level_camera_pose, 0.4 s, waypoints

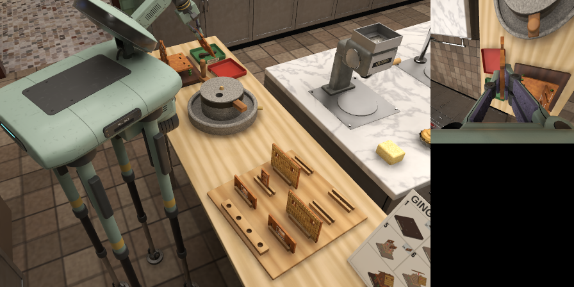R -108 756 1505, 34 93 16, -81 37 -46, 6. Base. Camera 1045, -3 69 72, 100 5 0
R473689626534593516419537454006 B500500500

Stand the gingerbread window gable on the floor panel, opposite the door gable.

R443700653529595513414532460000
